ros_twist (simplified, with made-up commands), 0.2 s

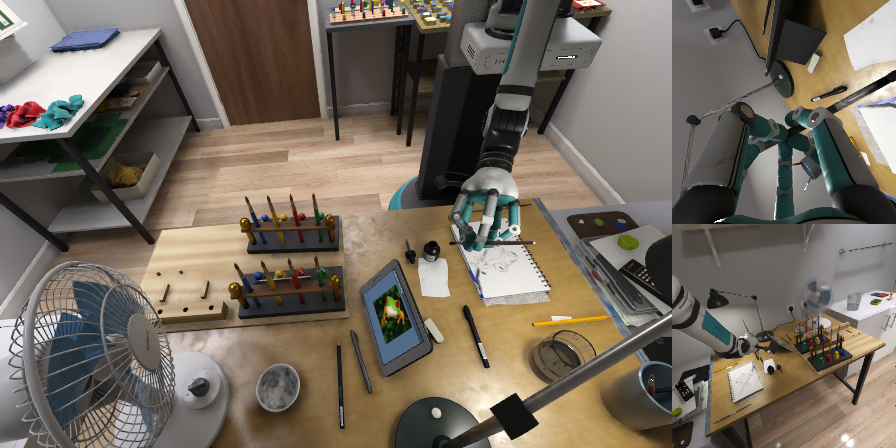R 754 -246 176, 81 -29 -51, 17 95 -27, 7, tips 0 -7 131, 15 -6 146, 6 12 133, -7 12 134, -14 -5 145. Base. Camera 1112 -471 668, -65 -7 -76, -2 100 -7

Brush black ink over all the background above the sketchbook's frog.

twist: {linear: {x: -0.064, y: -0.072, z: 0.044}, angular: {x: 0.20, y: -0.55, z: -0.31}}
gripper: {position: 0.000}
thumb: {thumb_x: 0.000, thumb_y: 0.000, thumb_z: 0.000}
index: {index_x: 0.000, index_y: 0.000, index_z: 0.000}
middle: {middle_x: 0.000, middle_y: 0.000, middle_z: 0.000}
ring: {ring_x: 0.000, ring_y: 0.000, ring_z: 0.000}
little: {little_x: 0.000, little_y: 0.000, little_z: 0.000}
cmd_vel: {linear: {x: 0.000, y: 0.000}, angular: {z: 0.00}}
